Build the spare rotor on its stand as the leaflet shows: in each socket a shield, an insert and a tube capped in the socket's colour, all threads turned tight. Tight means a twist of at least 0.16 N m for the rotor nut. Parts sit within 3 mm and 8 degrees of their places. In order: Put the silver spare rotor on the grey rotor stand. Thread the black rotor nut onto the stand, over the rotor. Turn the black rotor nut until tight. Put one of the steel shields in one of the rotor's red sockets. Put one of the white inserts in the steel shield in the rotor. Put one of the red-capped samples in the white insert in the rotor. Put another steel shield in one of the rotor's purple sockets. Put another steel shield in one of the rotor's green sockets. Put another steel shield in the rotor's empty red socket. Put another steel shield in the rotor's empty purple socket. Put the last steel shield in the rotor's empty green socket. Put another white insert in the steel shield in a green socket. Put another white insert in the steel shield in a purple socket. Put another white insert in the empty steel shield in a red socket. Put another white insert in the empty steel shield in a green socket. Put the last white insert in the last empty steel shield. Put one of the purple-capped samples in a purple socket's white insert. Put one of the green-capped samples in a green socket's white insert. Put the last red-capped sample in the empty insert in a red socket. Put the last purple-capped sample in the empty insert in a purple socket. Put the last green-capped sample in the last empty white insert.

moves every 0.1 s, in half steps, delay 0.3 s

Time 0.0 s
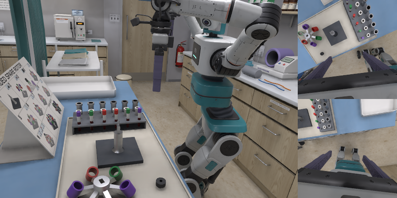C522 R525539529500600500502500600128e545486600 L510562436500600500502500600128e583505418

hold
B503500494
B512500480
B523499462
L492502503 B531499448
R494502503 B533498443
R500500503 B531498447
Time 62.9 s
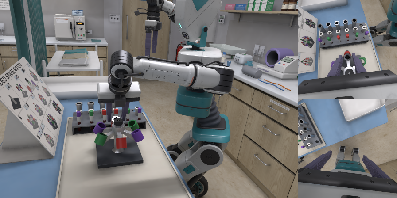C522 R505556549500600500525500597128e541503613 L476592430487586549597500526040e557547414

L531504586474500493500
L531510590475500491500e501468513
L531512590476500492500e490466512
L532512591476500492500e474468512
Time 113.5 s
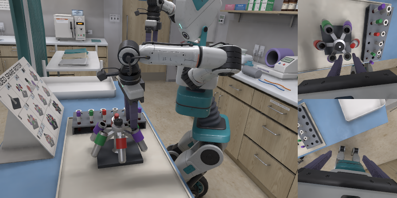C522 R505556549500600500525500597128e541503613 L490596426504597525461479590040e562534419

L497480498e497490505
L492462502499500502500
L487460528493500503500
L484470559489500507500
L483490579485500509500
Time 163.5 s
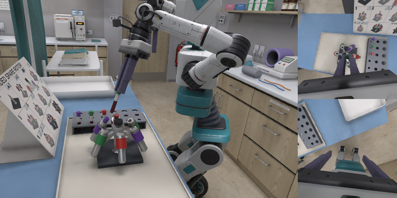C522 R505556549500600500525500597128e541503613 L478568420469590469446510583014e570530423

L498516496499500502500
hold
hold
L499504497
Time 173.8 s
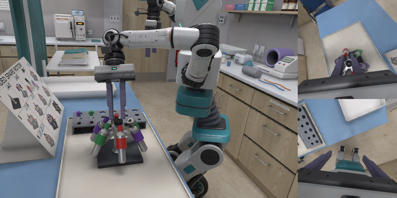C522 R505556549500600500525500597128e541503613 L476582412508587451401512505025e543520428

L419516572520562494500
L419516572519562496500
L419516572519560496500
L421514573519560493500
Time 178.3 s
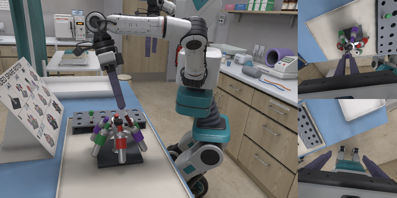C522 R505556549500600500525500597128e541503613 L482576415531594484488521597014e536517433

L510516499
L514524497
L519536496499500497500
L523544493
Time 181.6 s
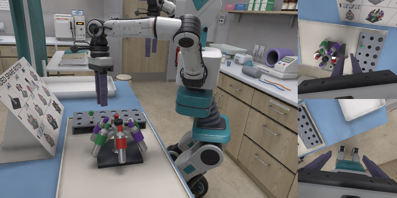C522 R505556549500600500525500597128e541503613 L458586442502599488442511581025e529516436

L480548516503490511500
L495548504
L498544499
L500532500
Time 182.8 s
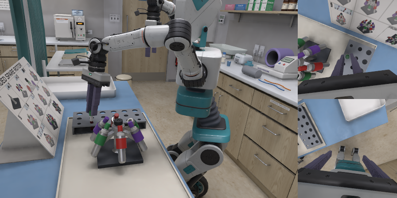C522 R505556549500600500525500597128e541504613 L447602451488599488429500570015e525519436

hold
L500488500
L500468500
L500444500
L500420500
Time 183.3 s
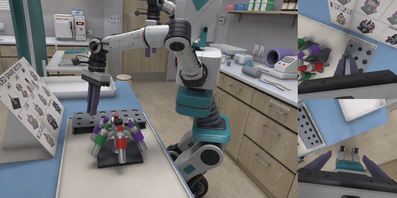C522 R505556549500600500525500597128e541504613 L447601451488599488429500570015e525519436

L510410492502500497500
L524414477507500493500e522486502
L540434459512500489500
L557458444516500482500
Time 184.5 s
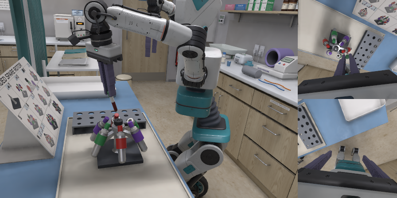C522 R505556549500600500525500597128e541503613 L476571423517597520428499570014e535523428

L512528489
L505516496
hold
hold
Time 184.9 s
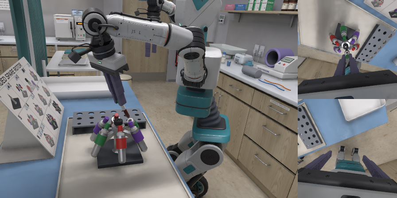C522 R505556549500600500525500597128e541503613 L481576418524594525428500570014e535525427

hold
L500504500
L502508504501502498500
L506514506
L507518507
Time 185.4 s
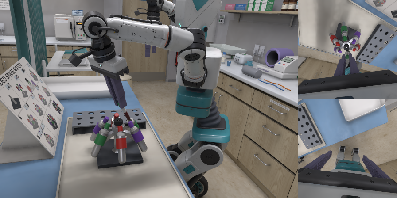C522 R505556549500600500525500597128e541503613 L482577418524594524428500570014e535525427

L511528512
L515540517501500498500
L517546518
L518546516502500497500
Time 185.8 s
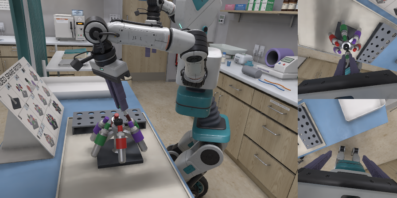C522 R505556549500600500525500597128e541503613 L483581420525594525429500570014e538526425

L515536514e516506493
L508524510e511500497
L504510505
hold
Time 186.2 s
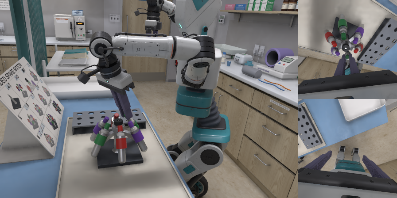C522 R505556549500600500525500597128e541503613 L487590423527593526429501570014e542529422

hold
L500502500502500501511
hold
hold
hold
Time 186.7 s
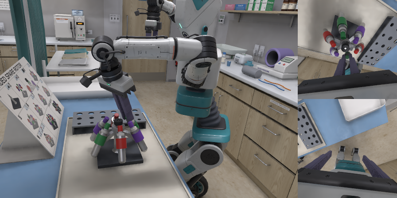C522 R505556549500600500525500597128e541503613 L487591424526593525429501570014e543529422

hold
hold
L500496500
L494478494
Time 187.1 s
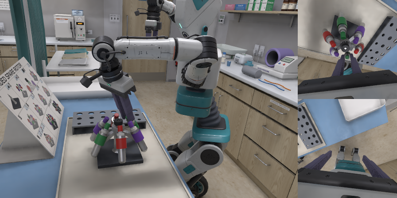C522 R505556549500600500525500597128e541503613 L487592424526593526429500570026e543529422

L489456488497500501500
L488432490489500510500
L492414495482500517500
L495406497478500524500e539448532
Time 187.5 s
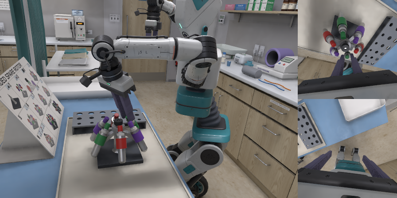C522 R505556549500600500525500597128e541503613 L486587423526593525429500570025e542528423

L496412500478500524500e544452532
L497430501481500519500
L497450501487500513500
L498476499493500507500
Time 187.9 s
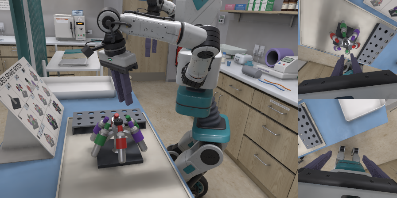C522 R505556549500600500525500597128e541503613 L485567422510599510429500570025e549518429

hold
L500500500
L500500500
hold
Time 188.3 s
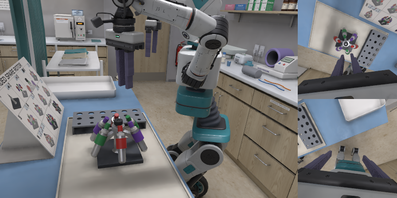C522 R505556549500600500525500597128e541503613 L484561422504600504429500570025e553515431

hold
hold
hold
hold
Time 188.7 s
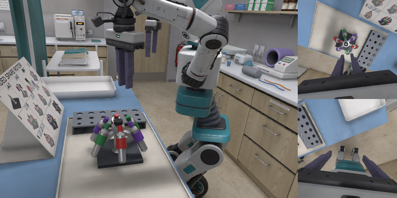C522 R505556549500600500525500597128e541503613 L484561422504600504429500570025e553515431

hold
hold
hold
hold
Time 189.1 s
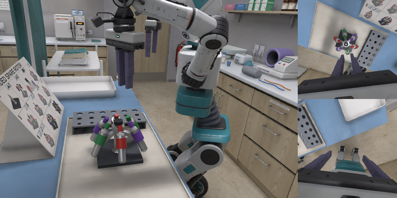C522 R505556549500600500525500597128e541503613 L484561422504600504429500570025e553515431

done
